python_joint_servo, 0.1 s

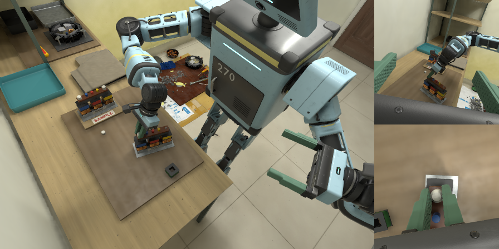R joints 91 34 -96 112 -124 80 85, 468 -123 960, 38 -1 -92, -4 -100 0, 17. L joints 27 51 30 120 -52 77 -29, 342 313 1305, 33 -94 -7, -94 -33 -1, 110. Torso joints 506. Base. Camera 683 326 1709, -44 -40 -81, -76 64 10
right.servo_j([1.582, 0.592, -1.670, 1.948, -2.163, 1.392, 1.480])
right.gripper.move(0.017)
left.servo_j([0.470, 0.894, 0.523, 2.098, -0.910, 1.336, -0.503])
left.gripper.move(0.110)
torso.move(0.506)
base.move(0.000, 0.000, 0.000)

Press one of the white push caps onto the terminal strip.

right.servo_j([1.568, 0.588, -1.678, 1.934, -2.175, 1.379, 1.476])
right.gripper.move(0.009)
left.servo_j([0.476, 0.897, 0.519, 2.095, -0.910, 1.334, -0.504])
